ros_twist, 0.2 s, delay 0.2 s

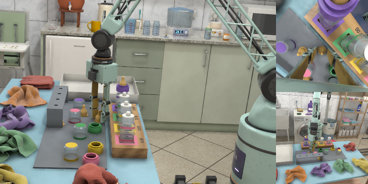R 726 -174 36, 0 0 -100, -65 76 0, 50. Base. Camera 732 1453 683, -10 -95 -31, -99 8 8

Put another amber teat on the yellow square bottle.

twist: {linear: {x: 0.000, y: 0.000, z: -0.002}, angular: {x: 0.00, y: 0.00, z: 0.00}}
gripper: {position: 0.030}
cmd_vel: {linear: {x: 0.000, y: 0.000}, angular: {z: 0.00}}
